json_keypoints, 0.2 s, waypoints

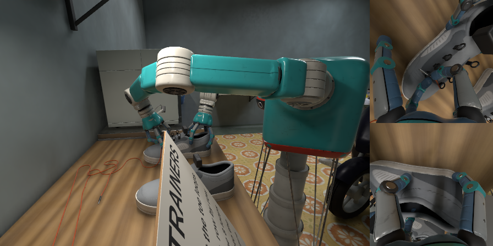R 370 172 54, 9 39 -92, -99 17 -3, 92, tips 0 -57 123, 59 0 124, 0 48 123, -54 0 123. L 490 253 71, -34 -21 -92, -72 -57 40, 3, tips 0 9 110, 90 0 114, 0 -8 110, -87 0 116. Base. Camera 100 817 364, 43 -85 -30, -89 -45 -3
{"right": {"points": [358.7, 125.4, 163.5, 424.8, 162.7, 55.1, 314.9, 181.3, 51.9], "thumb": [0.0, -57.1, 123.0], "index": [58.8, 0.0, 123.6], "middle": [0.0, 47.8, 123.3], "ring": [-53.7, 0.0, 123.3]}, "left": {"points": [531.2, 278.6, 180.8, 482.0, 246.3, 75.6, 498.6, 259.4, 66.3], "thumb": [0.0, 8.6, 109.8], "index": [89.5, 0.0, 113.8], "middle": [0.0, -7.9, 109.6], "ring": [-87.2, 0.0, 115.5]}, "base": [0.0, 0.0, 0.000]}

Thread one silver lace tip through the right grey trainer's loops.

{"right": {"points": [359.7, 125.8, 162.7, 418.2, 164.9, 54.0, 322.4, 181.2, 51.8], "thumb": [0.0, -19.2, 117.0], "index": [10.8, -7.0, 114.6], "middle": [0.0, 5.8, 109.3], "ring": [-4.7, -6.0, 110.3]}, "left": {"points": [525.8, 285.4, 178.8, 471.6, 251.2, 75.9, 496.6, 270.7, 62.0], "thumb": [0.0, 13.7, 111.0], "index": [96.7, 0.0, 108.7], "middle": [0.0, -13.6, 111.3], "ring": [-96.1, 0.0, 109.0]}, "base": [0.0, 0.1, -0.001]}
